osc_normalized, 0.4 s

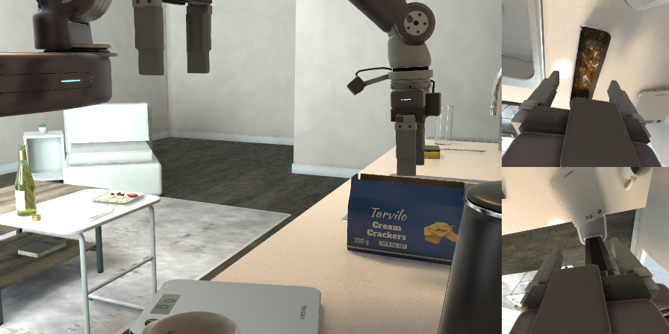R 349 40 321, 0 0 -100, 0 -100 0, 94. L 575 398 158, 6 0 -100, 2 -100 1, 94. Camera 718 -545 327, -41 89 -19, 91 42 0

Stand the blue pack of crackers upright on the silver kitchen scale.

[-0.001, 0.000, 0.000, 0.000, 0.000, 0.000, -1.00, -0.004, -0.002, -0.049, 0.004, -0.009, 0.000, -1.00]
